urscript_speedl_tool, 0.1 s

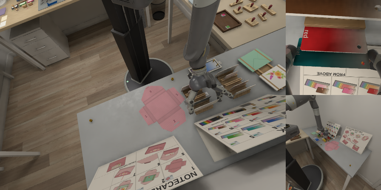R 219 656 228, 23 77 -59, 93 0 36, 134, tips 0 -81 176, 30 117 163, 0 76 178, -30 118 162. Base. Camera 1516, -14 90 41, 99 16 0

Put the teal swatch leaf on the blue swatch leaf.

speedl(in_tool([-0.066, 0.014, -0.117, 0.01, 0.51, -0.02]), a=5)
rq_move(55)
set_thumb([0.000, 0.000, 0.000])
set_index([0.000, -0.018, 0.012])
set_middle([0.000, 0.000, 0.000])
set_ring([0.000, -0.021, 0.012])
set_base([0.000, 0.000, 0.00])
